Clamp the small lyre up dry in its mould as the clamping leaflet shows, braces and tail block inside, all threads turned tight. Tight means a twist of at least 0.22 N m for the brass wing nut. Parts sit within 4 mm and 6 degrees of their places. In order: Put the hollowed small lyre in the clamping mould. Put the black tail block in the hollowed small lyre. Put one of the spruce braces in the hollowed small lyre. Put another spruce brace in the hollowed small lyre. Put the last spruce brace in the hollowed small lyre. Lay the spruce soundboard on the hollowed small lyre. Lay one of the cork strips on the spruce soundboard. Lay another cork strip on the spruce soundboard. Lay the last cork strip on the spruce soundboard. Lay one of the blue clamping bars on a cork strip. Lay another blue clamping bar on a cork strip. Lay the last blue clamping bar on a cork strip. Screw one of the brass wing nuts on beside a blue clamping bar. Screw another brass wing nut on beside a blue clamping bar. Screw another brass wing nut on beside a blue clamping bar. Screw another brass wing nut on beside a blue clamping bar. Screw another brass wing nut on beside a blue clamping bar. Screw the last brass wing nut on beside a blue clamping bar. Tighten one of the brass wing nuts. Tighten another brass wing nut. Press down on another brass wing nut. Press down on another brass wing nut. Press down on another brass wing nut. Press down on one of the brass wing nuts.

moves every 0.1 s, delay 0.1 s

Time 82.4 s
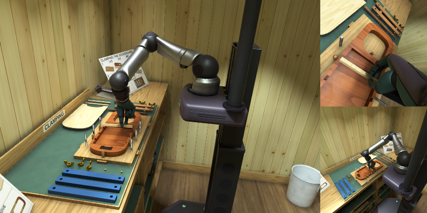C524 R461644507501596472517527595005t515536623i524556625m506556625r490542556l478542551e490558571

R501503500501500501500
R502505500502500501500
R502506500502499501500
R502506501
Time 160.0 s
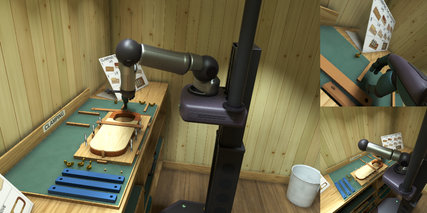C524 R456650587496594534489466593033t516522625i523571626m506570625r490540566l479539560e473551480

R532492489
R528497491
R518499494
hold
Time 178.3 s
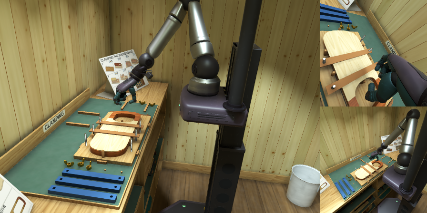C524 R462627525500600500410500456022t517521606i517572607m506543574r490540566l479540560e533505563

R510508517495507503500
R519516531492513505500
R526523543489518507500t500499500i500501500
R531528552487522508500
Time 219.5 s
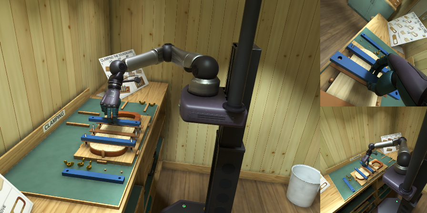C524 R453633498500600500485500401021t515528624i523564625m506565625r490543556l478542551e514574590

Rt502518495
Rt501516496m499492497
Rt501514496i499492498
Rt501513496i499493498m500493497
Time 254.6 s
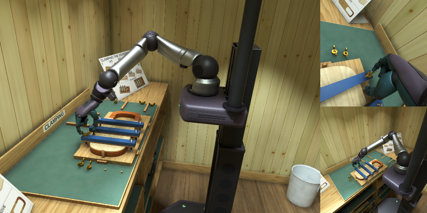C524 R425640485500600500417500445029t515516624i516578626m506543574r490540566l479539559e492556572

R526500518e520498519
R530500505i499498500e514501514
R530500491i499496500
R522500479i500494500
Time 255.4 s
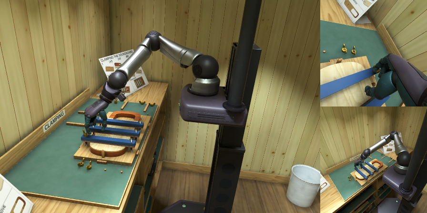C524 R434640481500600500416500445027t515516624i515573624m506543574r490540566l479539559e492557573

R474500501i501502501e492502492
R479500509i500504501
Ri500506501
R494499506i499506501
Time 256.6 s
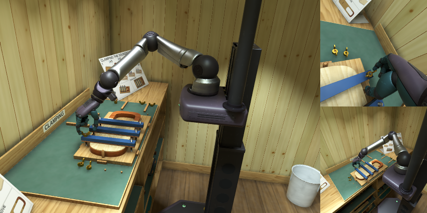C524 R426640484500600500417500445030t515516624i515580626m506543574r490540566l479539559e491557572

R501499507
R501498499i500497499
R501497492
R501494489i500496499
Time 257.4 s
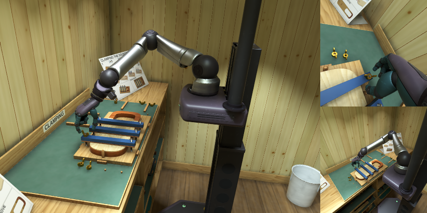C524 R427637479500600500415500448025t515521624i515579625m506543574r490540566l479539559e489555569

R517514447500519500500e464522458
R519521440500522500500t500503500e459529446
R519524440500523501500t500503499i501494500m500500499
R518524445500522501500t501517496i502480497m500500497r500500498l500501498
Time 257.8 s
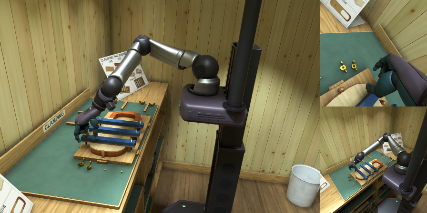C524 R431642462501600500405501467021t515524624i515578625m506543574r490540566l479539559e477562555

R516523453500519501500t499501500i500495500m500501500r499500500l501500500
R513521463500515501500t499497501i499498501m500500501l500500501
R510517474500511501500t500504499i500493499m500500501r499500500l500500501
Rt502522493i503476493m500500497r500500497l500500498
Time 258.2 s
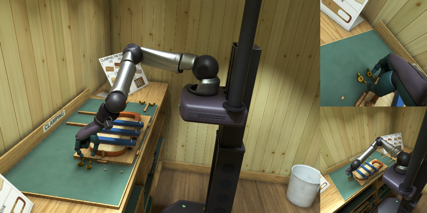C524 R435649448500600500401500485012t515528624i515568625m506543574r489540566l478539560e469569539

R504505494t500496501i500501500m500500501r501500500l501500500
hold
Rm500500502r500500502
R501499501l500500501
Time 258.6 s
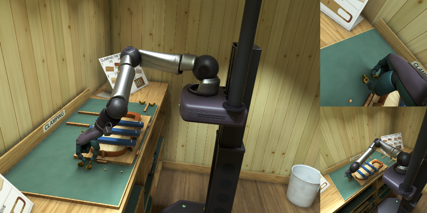C524 R436651446500600500401500488014t515526624i515568625m506543574r490540566l479539559e468570536

hold
R501504501
R501514501500500499500e499512500
R501522501
R501523501
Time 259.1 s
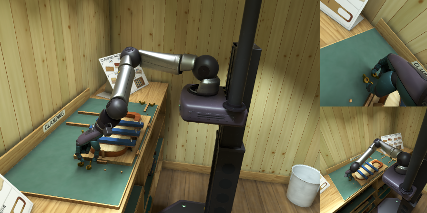C524 R436653446500600500401500488017t515524625i515569625m506544574r490540566l479539560e468573536

R501517501
hold
hold
hold
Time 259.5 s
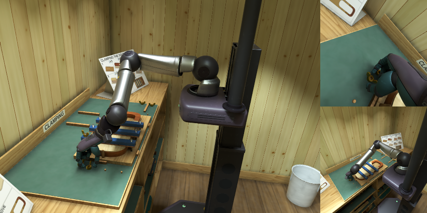C524 R436658446501600500401501488017t515524625i515569625m506544574r490540566l479539560e468576536

Rt500506500i500497501
hold
Rt500506500i500495500
Rt500502500i500495500
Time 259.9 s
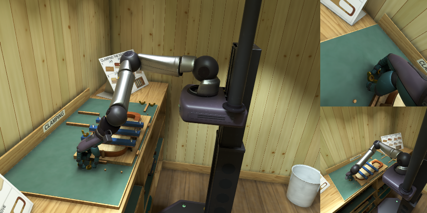C524 R436659446501600500401501488011t515529625i515567626m506543574r490540566l479539560e468576536

Rt501511497i502487496m500500499r500500499l500500499
Rt500502500i500496500m500500501r500500499l500500499
Rt501512496i502489496m500500499r500500498
Rt502521492i503480492m500500497r500500497l501500497
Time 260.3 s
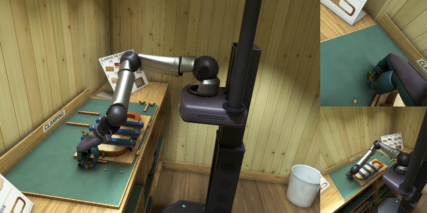C524 R436659446501600500401501488005t515532624i516561625m506543574r490540565l478539559e468576536

Rt502524491i504477490r500500497
Rt502521492i504479491m500500497r500500497
Ri504480492m500500497r500500497l501501498
Rt502518494i501482493m500500497l501501498
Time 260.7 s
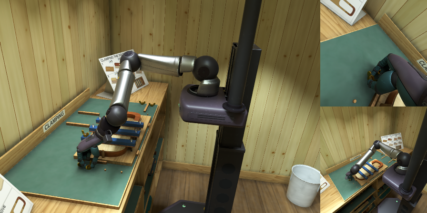C524 R436659447501600500401501488002t514534624i520559625m506544570r490540562l479539556e468576536

R501499501t504516495i498484494m500500497r500500497l500500498
Rt505514495i500485494m500500497l500500498
Rt504512496i502488496m500500497r500501497l500500498
R501498501t502509497i501492497m500500497l500501498
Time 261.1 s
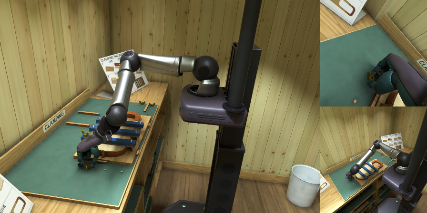C524 R436659447501600500401501488003t516534624i516560625m506544567r490540559l479540553e468576536

R501495501t501508498m500500497
R501491501t500510497i501490497m500501498r500501499l500501499
R501487501t500514495i502486495l500501499
R501482501t501517494i503484494m500501499r500501499
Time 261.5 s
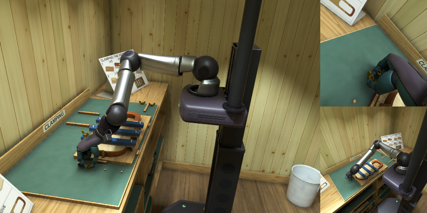C524 R436657447501600500401501488004t516533624i516560625m506544563r490541557l478541552e468574536

R501477501r499501499
R501468501i503483494r499501499e502485508
R501457503499497500500
R499449511499494500500
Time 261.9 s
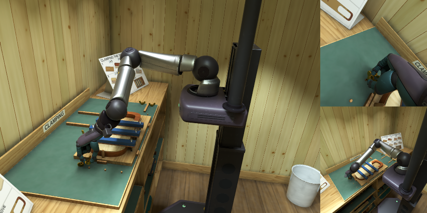C524 R436650447501600500401501488004t516534624i516560625m507545563r490542556l478542551e468570538

R496447526500490500500
R493455544500487500500e526469555
R491469558500485500500t501515495i502485494r500501500e534477565
R490483567500484500500e541486570
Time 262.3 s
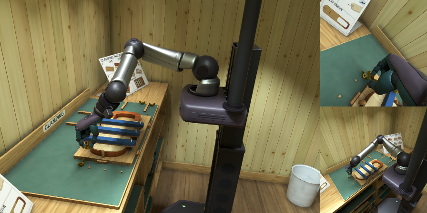C524 R434635455500600500403500477004t516534624i516560625m507545563r490542556l478542551e475559552

R489494571500484500500e545492567
R489500572500484500500
R489502571499484500500t501516494i503484494
R489503568499485500500e546496546
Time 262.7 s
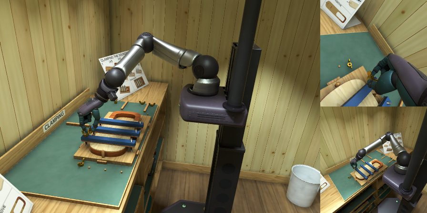C524 R431633477501600500408501461004t516534624i516560625m507545563r490543556l478542551e490557571

R490503562499487501500e542498538
R491505551500489501500t501517494i503483493e533503529
R494507540500491501500t501518494i502482493e524503519
R496508527i503481493e515504512
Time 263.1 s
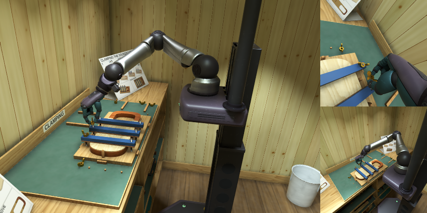C524 R429634496500600499414500448003t515534624i516560625m507545563r490543556l478542551e502557581

Ri503482493e508504507
hold
Rt502516495i502484494
Rt502515495i502485495
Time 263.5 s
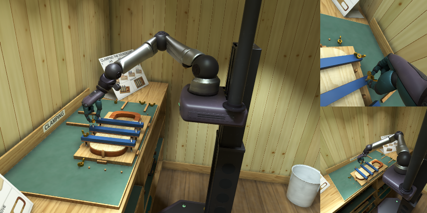C524 R428636501500600499416500445003t515534624i516560625m507545563r490543556l478542551e504558583

Rt502514495i502486495
R501499500t502513496i502487496
R502501500t501511497i502488496
R502504500499499501500i502489496
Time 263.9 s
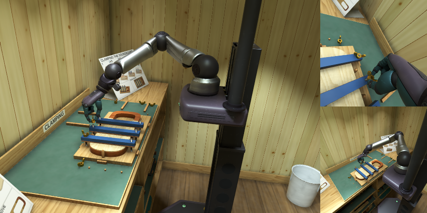C524 R428636501500600499416500445004t516534624i516560625m507545563r490543556l478542551e504558583

R502506499499499502500t501510497
R501506499i501490497
R500505500
Rt501512496i502488496
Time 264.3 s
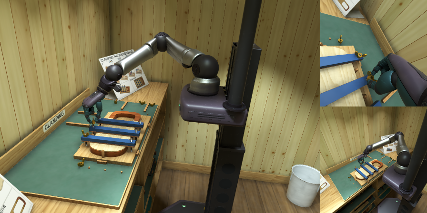C524 R428638501499600499417498444004t516533624i516560625m507545563r490543556l478542551e505559583

R500503500t501511497i502488496
R501504500t501510497i502489496
hold
R501502500
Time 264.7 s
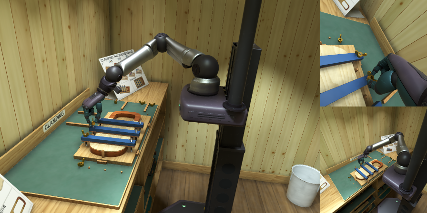C524 R428639501499600499417498444004t516533624i516560625m507545563r490543556l478542551e504560583

Rt501512496i502488496
Rt501514496i502486496
Rt501514495i502486495
hold
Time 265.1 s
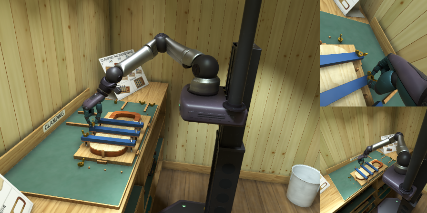C524 R428639501499600499417498444004t516534624i516560625m507545562r490543556l478542551e504560583

Rt501511497i502488496
Rt501510497i502490497
hold
R501500499t500510497
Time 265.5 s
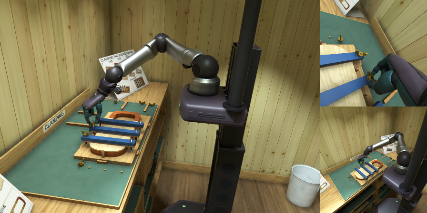C524 R428639501499600499417498444004t516533624i516560625m507545562r490543556l478542551e504560583

hold
Rt501509497i501491497
hold
hold
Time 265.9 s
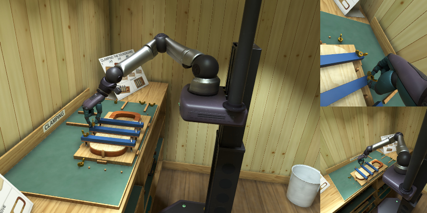C524 R427640501499600499417498444004t515533624i516560625m507545562r490543556l478542551e504560583

R501501500500501500500t501510497i501490496
R501503500t501513497i502488496
R501504500t501514496i502486495
R501504500t501512496i502488496
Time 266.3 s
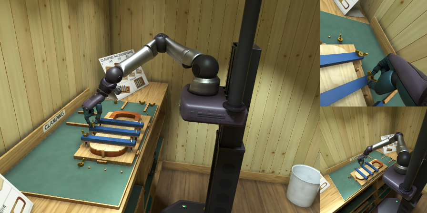C524 R427640501499600499417498445004t515533624i516560625m507545562r490543556l478542551e504561583

R502503500t500504499i500496499
R503501501t500498500i500501500
R504500502t500496500i500503500
R504499504t500494500i500504500
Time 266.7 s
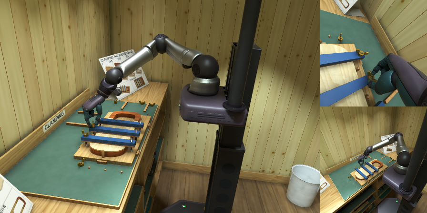C524 R428641501499600499416498445006t515533624i515562625m507545562r490543556l478542551e504561583

R502495513501500499500t500485500i500515500m500499505r500498503l500500503
R501491522i500517499m500499504r500497504l500499503e513493507
R507491527501501499500i500513499m500500506r500498507l501498506e520492511
R516494526501501499500t500496500i500503500m500500506l501499503e525494514
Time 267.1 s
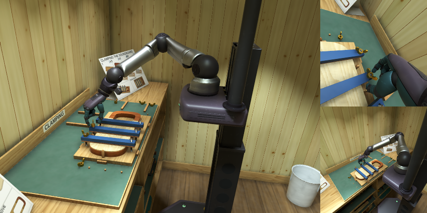C524 R428640505499600499416499445027t515519624i515578625m507544566r490541559l478541554e508559585

R526497516i500498500m500500506r500500504l500500503
R531499504m500499505l500500502
R529500489i500496500r500500502
R522500477r500500502
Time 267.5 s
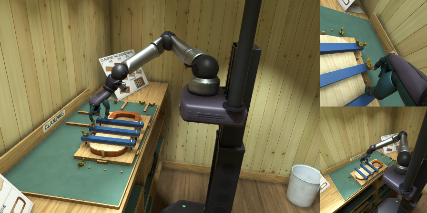C524 R435639510500600500416500446031t515516624i515582625m507543574r490540564l478540558e514557588

R508500470i501494501l501500501e482505491
R494500468500499500500i501495501e474509487
R481500476l500499501
R472500487i501501500l500499501
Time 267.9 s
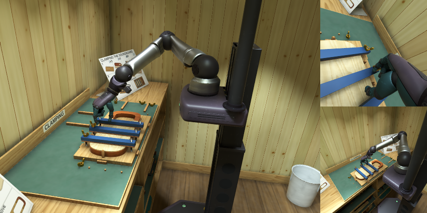C524 R437639502500600500416500446027t515516624i515573626m507543574r490540566l479540559e508558586

R471500503i500504500
R475500517i500506500
R488500527i499507500
R501499531i499506500e521499513
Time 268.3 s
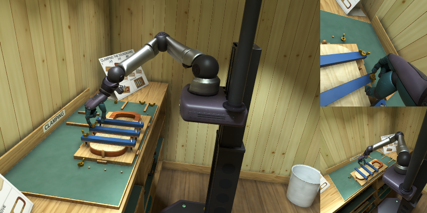C524 R429639502500600500416500445027t515516624i516575625m507543574r490540566l479539560e506558584

R516499527e526500516
R527499518i499500500
R531500502
R529500488i500495500
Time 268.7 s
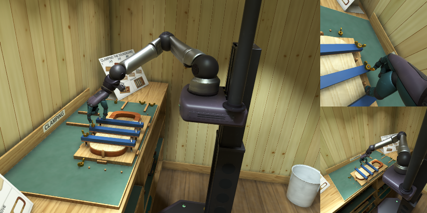C524 R433639510500600500416500445032t515516624i515583625m507543574r490540566l479539560e514558588

R519500476i500494500
R508500469i501493500
R493500469i502494500
R480500475e472507484
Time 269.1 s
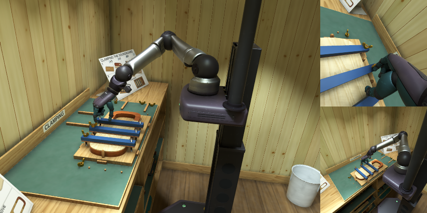C524 R438639504500600500416500446028t515516624i514576625m507543574r490540566l479539560e510557586

R472500489e479507488
R470500503i501503500
R478500518i500505500
R488499528i499506500
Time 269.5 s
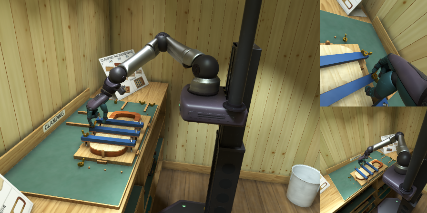C524 R430639501500600500416500445026t515516624i516572625m507543574r490540566l479539560e505559584

R503499531i499506500
R517499528i499504500e527498516
R528500516i499501500
R532500502i499498500
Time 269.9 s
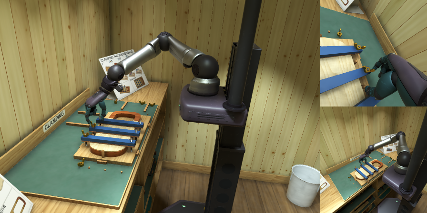C524 R431639509500600500416500445031t515517624i516582625m507543574r490540566l479539560e512558588

R528500486i499495500
R519500475i500493500
R505500469i501492500
R492500469e473507485
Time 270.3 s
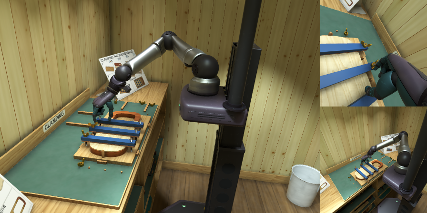C524 R438639506500600500416500446029t515516624i513578625m507543574r490540566l479539560e512557587

R480500479e475508486
R473500491i501501501
R475500507i501503501
R481500517i501505501
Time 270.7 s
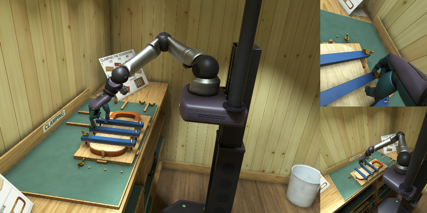C524 R433640500500600500416500445026t515516624i515571625m507543574r490540566l479539560e505559584

R489500517i500506500
Ri499506500
Ri498504500
Ri498501500
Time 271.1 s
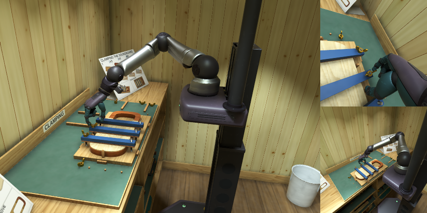C524 R429640505500600500416500445029t515516624i516579626m507543574r490540566l479539560e506559584

R501499501
Ri499498499
hold
Ri500497500
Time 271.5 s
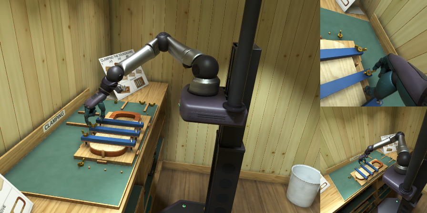C524 R429640505500600500416500445030t515516624i515580625m507543574r490540566l479539560e507559585

hold
R501499501i500497500
R503499506i500496500
R505499510
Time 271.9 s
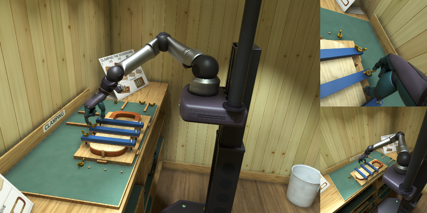C524 R429640505500600500416500445030t515516624i515579626m507543574r490540566l479539560e507559585

R506499511
R506499508
R502499502i500496499
R498498497i500495499
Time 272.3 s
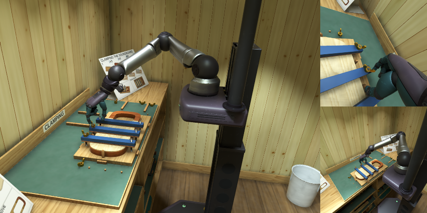C524 R430640508500600500416500445030t515516624i515579626m507543574r490540566l479539560e509558586

R496496492e493501496
R496491490t500504500i500499500e493501496
R498480488500502500500i500502500
R499472485500504500500t500504500
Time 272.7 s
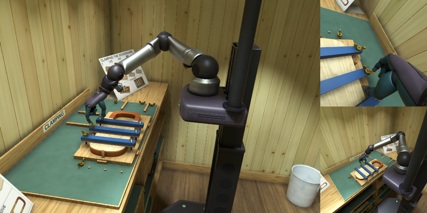C524 R429638506500600500416500445026t515518624i515575625m507543574r490540566l479539560e507558585

R501474469500510500500t500504500i500502500e482481483
R501483450500516500500t500504500e465487470
R501496435500521500500t500504500e450498458
R500504427500524501500t500504499i501494500l500500499e442507448
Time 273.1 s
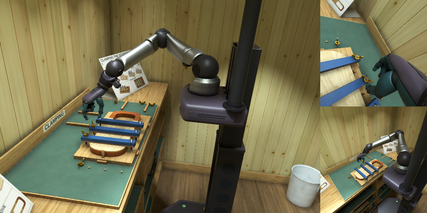C524 R429631496501600500411501455023t515523624i515578625m507543574r490540566l479539560e499553578

R500510425500525501500t501517496i502480497m500500498r500500497l501501498e440514440
R501512425500525501500t499500500i500496500m500501500r501500500l501500500e441518430
R501516426500525501500t499496501i499499501r500500501l500500501e445520423
R501519429500524501500l500500501e452523419
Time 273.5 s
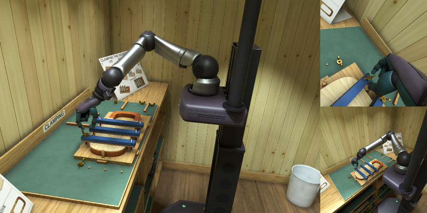C524 R427635473501600500402501480010t515530623i516567624m507544574r490540565l479539559e480558558

R502526438500523501500t500497501
R502531450500521501500i500499500
R502535467500515501500
R502534483499509500500
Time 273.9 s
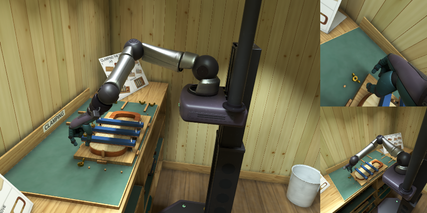C524 R427643453500600500400500504017t515525624i515569626m507544574r490540566l479539560e468566537

R501525494
hold
hold
R501501501500500501500
